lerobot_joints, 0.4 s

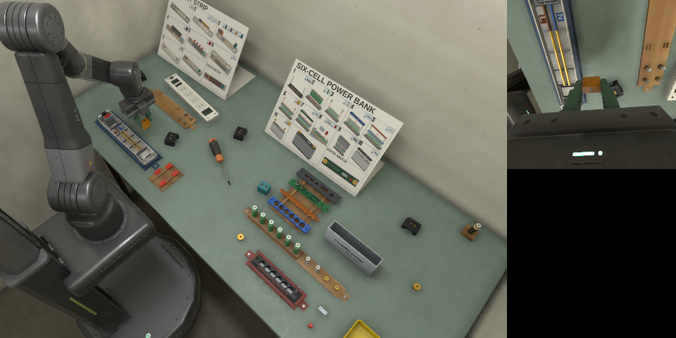R joints -40 30 109 0 41 -49, 386 190 921, 1 0 -100, 100 -2 1, 29. Torso joints 471. Base. Camera 31 -693 1944, 39 38 -84, 70 -72 1
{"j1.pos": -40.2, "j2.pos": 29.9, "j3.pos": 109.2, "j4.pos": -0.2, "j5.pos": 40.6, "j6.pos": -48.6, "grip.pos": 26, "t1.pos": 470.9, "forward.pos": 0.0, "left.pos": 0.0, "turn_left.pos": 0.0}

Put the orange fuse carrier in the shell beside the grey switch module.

{"j1.pos": -53.7, "j2.pos": 31.0, "j3.pos": 104.9, "j4.pos": 0.4, "j5.pos": 43.9, "j6.pos": -35.9, "grip.pos": 17, "t1.pos": 470.9, "forward.pos": 0.0, "left.pos": -0.3, "turn_left.pos": 0.0}
